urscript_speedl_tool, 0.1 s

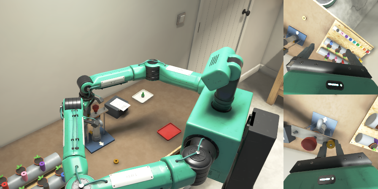R -217 1116 1228, 0 100 0, -30 0 -95, 28. L -213 996 916, 0 100 0, -41 0 -91, 110. Base. Camera 1346, 4 61 79, 100 -7 0

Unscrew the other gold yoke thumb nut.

speedl(in_tool([-0.001, 0.006, 0.000, 0.00, 0.00, 0.00]), a=5) # right
rq_move(167) # right
speedl(in_tool([0.000, 0.000, 0.000, 0.00, 0.00, 0.00]), a=5) # left
rq_move(0) # left
set_base([0.000, 0.000, 0.00])
